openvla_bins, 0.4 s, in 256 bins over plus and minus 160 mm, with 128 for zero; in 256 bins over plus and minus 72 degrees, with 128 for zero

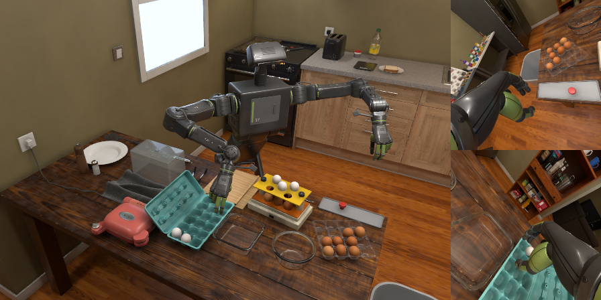R -16 233 1481, -15 85 51, -28 46 -85, 49, tips 15 15 124, 23 79 125, 6 80 125, -10 40 66, -21 39 59. L 677 21 1625, -1 85 52, -5 -52 85, 34, tips 15 -22 124, 24 -71 125, 6 -71 125, -10 -40 66, -21 -39 60. Base. Camera 1910, 1 -86 -52

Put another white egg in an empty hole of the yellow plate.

99 147 128 126 151 144 131 128 128 128 128 128 128 128 128 128 128 128 128 128 128 128 128 128 128 128 128 128 90 128 128 128 128 128 128 128 128 128 128 128 128 128 128 128 128 128 128
